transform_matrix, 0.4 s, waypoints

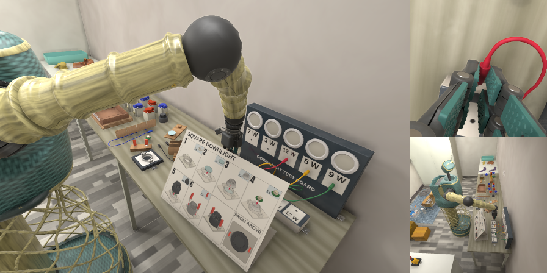R 767 -290 73, -1 1 -100, 100 4 -1, 11. Base. Camera 203 -853 685, 51 68 -53, 81 -58 4
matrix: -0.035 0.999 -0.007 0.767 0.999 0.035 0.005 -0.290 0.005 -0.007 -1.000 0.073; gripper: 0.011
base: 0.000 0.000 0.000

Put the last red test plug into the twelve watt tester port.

matrix: -0.070 0.998 -0.006 0.769 0.998 0.070 -0.003 -0.303 -0.003 -0.006 -1.000 0.060; gripper: 0.000
